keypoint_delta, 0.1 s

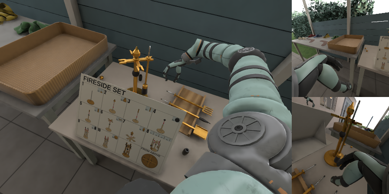R 175 486 542, -8 90 -43, -97 3 25, 30, tips 13 18 105, 20 61 105, 5 60 105. L -527 374 3, 57 76 31, 48 0 -88, 46, tips 13 -10 105, 18 -68 105, 3 -69 105. Base. Head -39 44. Camera 634, 7 76 64, 100 -9 0

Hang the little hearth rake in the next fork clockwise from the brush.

R506493487527505517516508504t500501500i500499500m500500500 L500500500502500496498500504t500500500i500501500m500500500 B500500500
